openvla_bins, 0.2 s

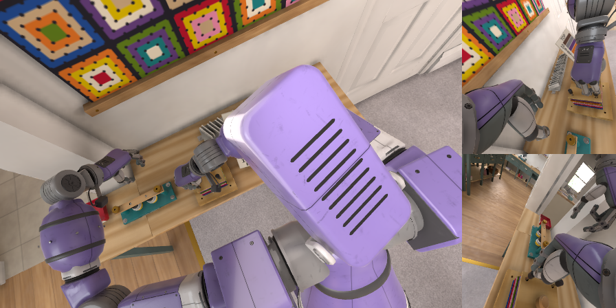R -123 102 815, 16 33 93, -98 18 10, 0, tips 15 44 123, 24 51 125, 6 52 124, -10 41 60. L -297 53 756, 16 33 93, -37 89 -26, 39, tips 15 -19 125, 23 -74 125, 6 -74 125, -10 -40 66. Base. Camera 926, -16 -33 -93

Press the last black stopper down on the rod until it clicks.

127 125 121 128 128 128 1 128 130 128 128 127 128 128 127 128 128 129 127 128 128 128 128 128 128 104 128 128 128 128 128 128 128 128 128 128 128 128 128 128 128
